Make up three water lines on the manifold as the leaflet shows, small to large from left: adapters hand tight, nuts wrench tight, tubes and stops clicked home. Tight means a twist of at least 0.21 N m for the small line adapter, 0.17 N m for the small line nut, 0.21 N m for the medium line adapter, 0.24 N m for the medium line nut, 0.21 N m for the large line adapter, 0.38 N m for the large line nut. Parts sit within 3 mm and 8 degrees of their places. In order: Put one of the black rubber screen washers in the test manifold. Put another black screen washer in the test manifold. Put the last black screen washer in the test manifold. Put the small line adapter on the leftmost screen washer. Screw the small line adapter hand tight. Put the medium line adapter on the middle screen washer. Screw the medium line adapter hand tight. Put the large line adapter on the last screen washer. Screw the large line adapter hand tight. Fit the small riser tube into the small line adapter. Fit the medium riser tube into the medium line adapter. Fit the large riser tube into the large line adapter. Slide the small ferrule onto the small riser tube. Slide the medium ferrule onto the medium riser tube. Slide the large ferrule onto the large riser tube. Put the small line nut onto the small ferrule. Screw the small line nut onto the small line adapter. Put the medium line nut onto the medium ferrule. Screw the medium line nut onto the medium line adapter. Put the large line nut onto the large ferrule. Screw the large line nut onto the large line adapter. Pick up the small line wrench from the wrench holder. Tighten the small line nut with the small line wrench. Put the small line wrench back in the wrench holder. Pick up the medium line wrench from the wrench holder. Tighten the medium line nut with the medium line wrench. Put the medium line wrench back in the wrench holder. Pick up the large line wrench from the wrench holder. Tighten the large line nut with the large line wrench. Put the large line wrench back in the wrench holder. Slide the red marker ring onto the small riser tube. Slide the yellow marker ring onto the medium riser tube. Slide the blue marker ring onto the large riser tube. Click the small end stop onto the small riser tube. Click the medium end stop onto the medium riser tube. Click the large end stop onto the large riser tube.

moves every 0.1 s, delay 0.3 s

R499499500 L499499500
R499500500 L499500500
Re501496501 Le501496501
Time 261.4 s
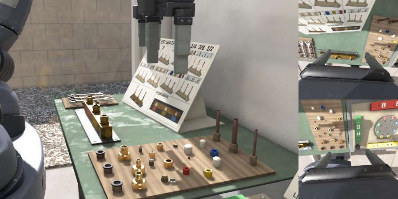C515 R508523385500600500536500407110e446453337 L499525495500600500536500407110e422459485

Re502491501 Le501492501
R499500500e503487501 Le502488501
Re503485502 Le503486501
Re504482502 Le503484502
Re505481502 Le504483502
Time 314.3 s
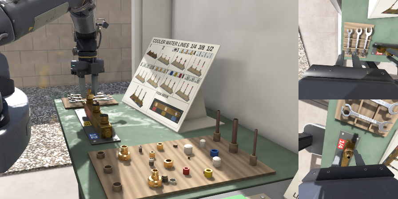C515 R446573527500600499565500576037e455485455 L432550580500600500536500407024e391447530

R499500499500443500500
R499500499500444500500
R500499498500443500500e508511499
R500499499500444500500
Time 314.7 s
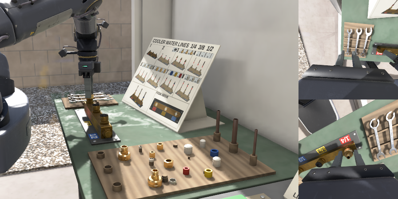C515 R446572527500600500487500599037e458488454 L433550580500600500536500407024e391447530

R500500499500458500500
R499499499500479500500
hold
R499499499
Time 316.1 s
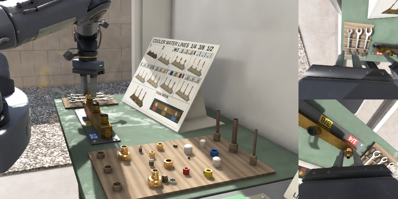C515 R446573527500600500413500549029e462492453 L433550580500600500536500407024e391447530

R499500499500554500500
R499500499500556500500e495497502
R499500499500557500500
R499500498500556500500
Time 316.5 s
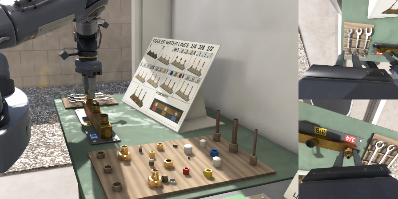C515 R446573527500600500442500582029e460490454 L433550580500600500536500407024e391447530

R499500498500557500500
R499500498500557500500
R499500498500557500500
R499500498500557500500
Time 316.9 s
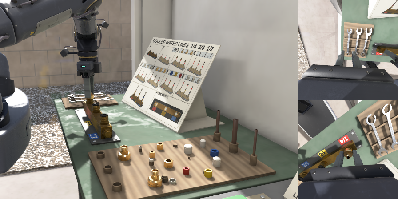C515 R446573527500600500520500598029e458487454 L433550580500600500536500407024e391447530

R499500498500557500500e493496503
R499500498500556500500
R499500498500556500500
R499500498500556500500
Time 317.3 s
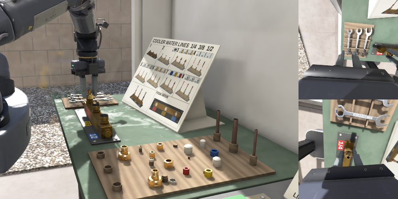C515 R446573527500600500587500550029e453483455 L433550580500600500536500407024e391447530

R499500498500556500500
R499500498500556500500
R499500498500556500500
R499500498500556500500
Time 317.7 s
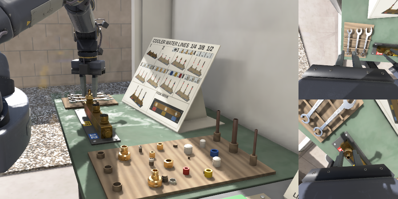C515 R446573527500600500595500469029e450481456 L433550580500600500536500407024e391447530

R499500498500556500500e490498503
R499500498500556500500
R499500498500555500500
R499500498500556500500
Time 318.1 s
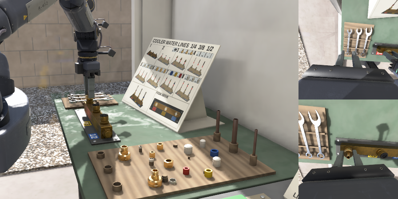C515 R446573527500600500542500409029e444478457 L433550580500600500536500407024e391447530

R499500498500556500500
R499500499500557500500
R499500499500557500500
R499500499500544500514
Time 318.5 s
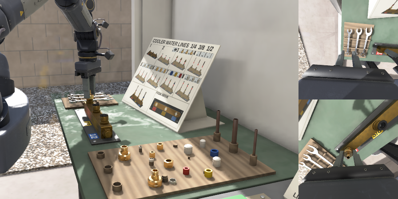C515 R446573527500600500461500408029e439476458 L433550580500600500536500407024e391447530

R499500499500522500508
hold
hold
R500499499500500500500
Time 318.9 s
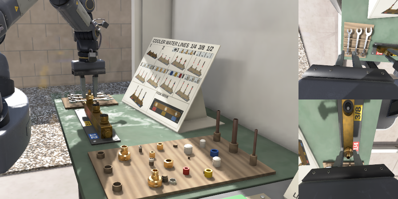C515 R446573527500600500408500461029e433475460 L433550580500600500536500407024e391447530

hold
R500499498500488500500
R499499498500465500500
R500498499500449500500e516503497
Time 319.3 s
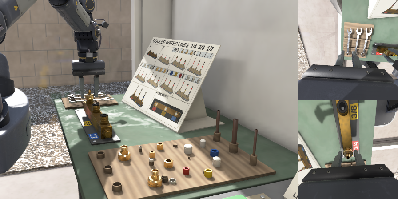C515 R446573527500600500406500466037e433476460 L433550580500600500536500407024e391447530

R500498499500445500500
R500499499501444500500
R499500499501445500500
R499499499500443500500
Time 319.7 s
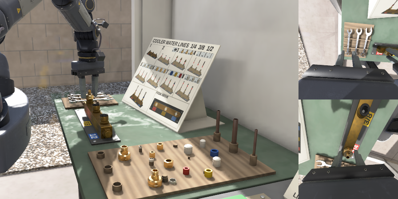C515 R446573527500600500437500422037e436476459 L433549580500600500536500407024e391447530

R499499498500445500500
R499499499500443500500
R500499499500445500500
R500500499500443500500e515510498
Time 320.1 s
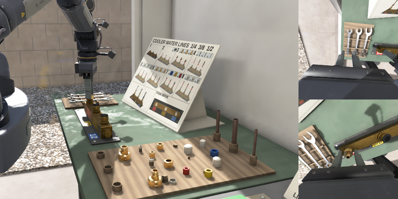C515 R446573527500600500516500401037e442477458 L433550580500600500536500407024e391447530

R500500498500443500500
R499499499500445500500
R499499499500445500500
R500499499500444500500
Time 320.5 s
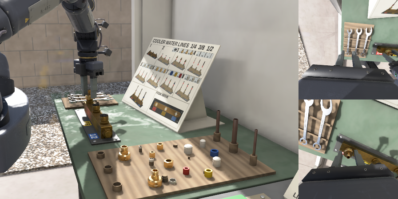C515 R446573527500600500584500445037e448480457 L433550580500600500536500407024e391447530

R499499498500444500500
R499500498500444500500
R499500499501444500500
R500499499501443500500e511511498
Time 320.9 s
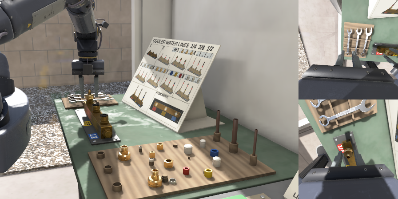C515 R446573527500600499597500524037e452483456 L433550580500600500536500407024e391447530

R500499499500443500500
R500499499500443500500
R499499499500444500500
R499500499500445500500
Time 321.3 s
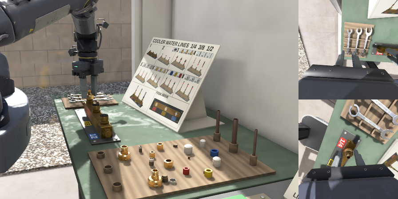C515 R446573527500600500547500588037e456486455 L433550580500600499536500407024e391447530

R499499499501444500500
R500499498501444500500
R499499498500443500500e507510498
R499499499500457500500
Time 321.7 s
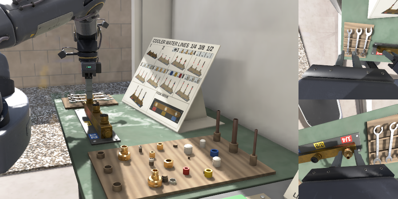C515 R446573527500600500467500595037e459489454 L433550580500600500536500407024e391447530

R500500499500479500500
hold
R499499499
hold
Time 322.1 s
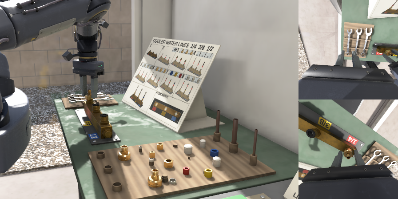C515 R446573527500600500414500551037e462492453 L433550580500600500536500407024e391447530

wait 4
R500499498501500500463
hold
hold
R499499499
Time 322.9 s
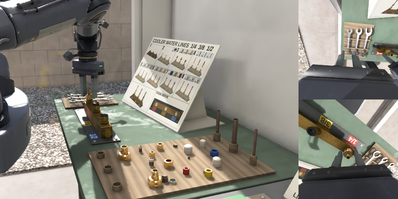C515 R446573527500600500413500550037e462493454 L433550580500600500536500407024e391447530

hold
hold
R499499499500512500500
R500499499500534500500
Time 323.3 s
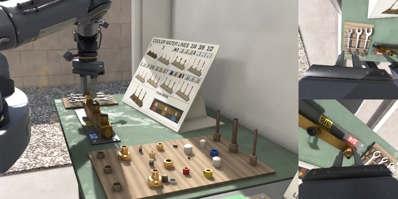C515 R446573527500600500413500550030e462492453 L433550580500600500536500407024e391447530

R500500499500551500500
R500500499500555500500
R500500499500557500500e494496503
R500500498499557500500
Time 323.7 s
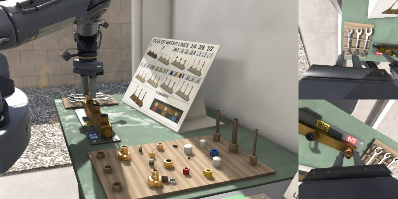C515 R446573527500600500427500568030e461491453 L433550580500600500536500407024e391447530

R500500498499556500500
R500500498499556500500
R500500498499557499500
R500500498499557500500e492495503
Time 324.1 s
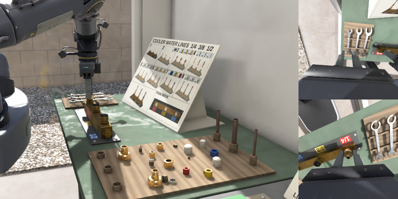C515 R446573527500600500501500600030e459488454 L433550580500600499536500407024e391447530

R500500497499556500500
R500500497499556500500
R499500497499555500500
R499499497499556500500e492496503
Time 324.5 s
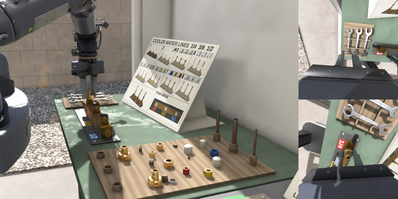C515 R446573528500600500574500567030e455485455 L433550580500600500536500407024e391447530

R499499497500556500500
R499499497500556500500
R499499497499556500500
R498499497499556501500
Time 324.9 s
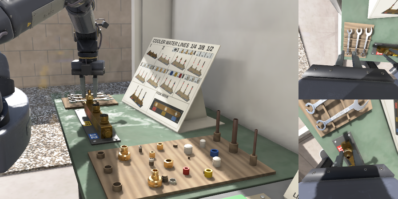C515 R446573528500600500599500489030e451482456 L433550580500600500536500407024e391447530

R498499497500556500500
R498499497500556500500
R499499498500557500500
R500499498500556500500
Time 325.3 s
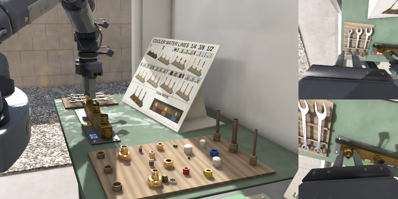C515 R446573527500600500560500420030e446479457 L433550580500600500536500407024e391446530

R500499498500557500500e489499503
R499500498500557500500
R499500498500557500500
R499499498500556500500
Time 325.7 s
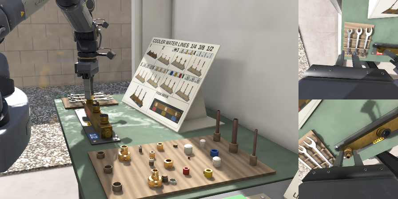C515 R446573527500600500481500402030e440476458 L432550580500600500536500407024e391446530

R499499498500543500500
R499499498500523500500
hold
hold
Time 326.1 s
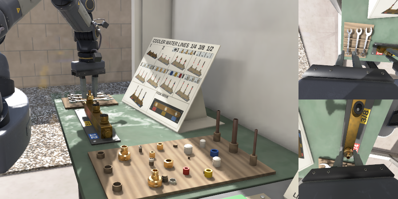C515 R446573527500600500415500447030e435476459 L433550580500600500536500407024e391447530

R499499499500501500514
R499499499500501500513
hold
hold
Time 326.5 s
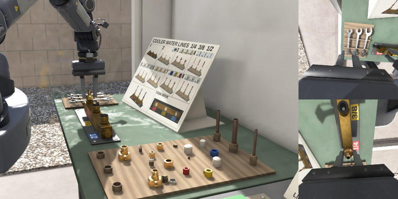C515 R446573527500600500406500465030e433475460 L433550580500600500536500407024e391447530

hold
hold
hold
hold
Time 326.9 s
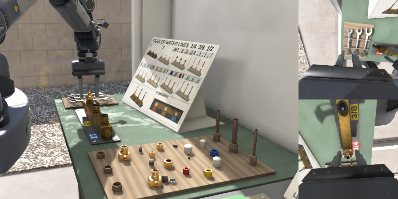C515 R446573527500600500406500466043e433476460 L433550580500600500536500407024e391447530

R499491499500497500500
R499481499500494500500
R500467498500489500500
R502460494500485500500
R508469481500483500500
R514485466500482500500
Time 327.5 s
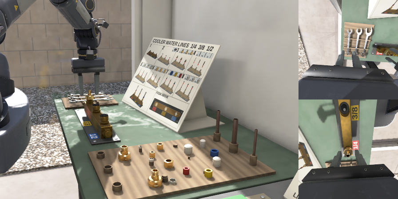C515 R446570527500600500408500462043e433474459 L433550580500600500536500407024e391447530

R519496455500481500500
R521503450500481500500e525477469
R522506449500482501500
R522506449500482500500
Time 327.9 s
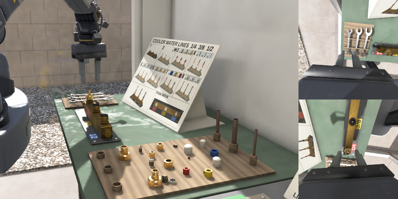C515 R449558520500600500420500440043e436463451 L433550580500600499536500407024e391447530

R521505449499482500500
R521505449499482500500
R522506449500482500500
R522506448500482500500
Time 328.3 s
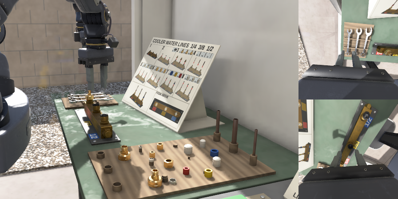C515 R459560499500600501439500420043e446454437 L433550580500600499536500407024e391447530

R522505448500482500500
R522505450500482500500
R522506450499482500500
R522506449499482500500
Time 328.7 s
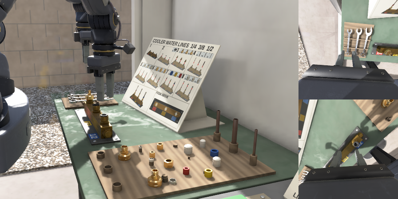C515 R469562477500600500463500407043e454449423 L433550580500600499536500407024e391447530

R522505449500482500500e515500463
R523506448500481500500e514501461
R522506449500481500500e511502463
R521506450500482499500e507503465
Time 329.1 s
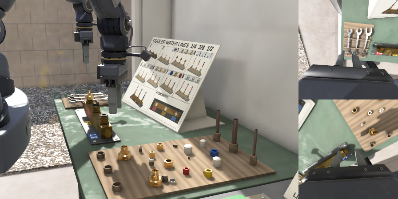C515 R479565456500600500489500401043e461447408 L433550580500600499536500407024e391447530

R522506449500482499500
R522506448499482500500
R522505449499482500500
R522506450500482500500
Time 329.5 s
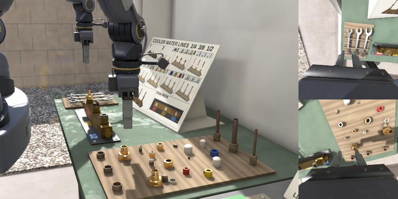C515 R489568435500600501517501401043e466448391 L433550580500600499536500407024e391447531

R522507451500482500500
R519509456500484500500
R512512470499489499500
R506515485499495499500
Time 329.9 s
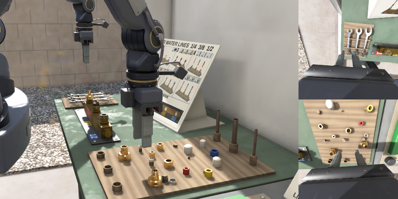C515 R499571413500600500543501410043e468450376 L433549580500600499536500407024e391447530

R501510497500498500500
hold
R499499500
hold
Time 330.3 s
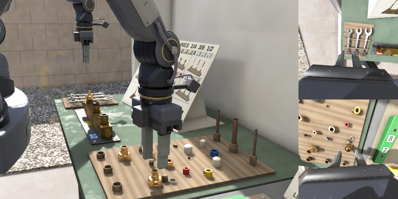C515 R505576400500600500557500418043e470454370 L433549580500600500536500407024e391447530

hold
hold
hold
R499500500
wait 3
R500503500
R499508500
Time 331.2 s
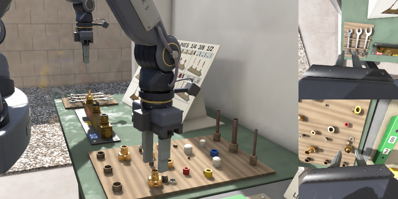C515 R505577400500600500558500418043e471454370 L433549580500600500536500407024e391447530

R499515499
R499519499
R500517499
R499512499
R499505499
